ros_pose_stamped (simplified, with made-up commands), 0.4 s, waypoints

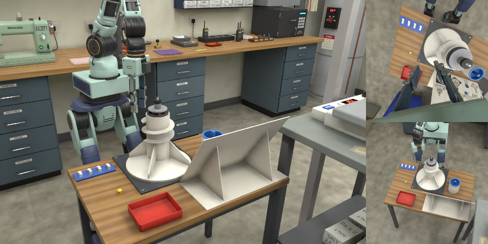R 453 -73 317, 2 -1 -100, -46 89 -2, 46. Base. Camera 1421 -655 737, -71 58 -40, 63 77 1
pose: {position: {x: 0.4534, y: -0.0734, z: 0.3165}, orientation: {x: -0.237, y: 0.971, z: -0.006, w: 0.008}}
gripper: {position: 0.0456}
base: {forward: 0.0000, left: 0.0000, turn_left: 0.000}

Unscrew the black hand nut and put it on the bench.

pose: {position: {x: 0.4267, y: 0.0118, z: 0.3468}, orientation: {x: -0.123, y: 0.992, z: -0.001, w: 0.004}}
base: {forward: -0.0005, left: 0.0001, turn_left: 0.000}
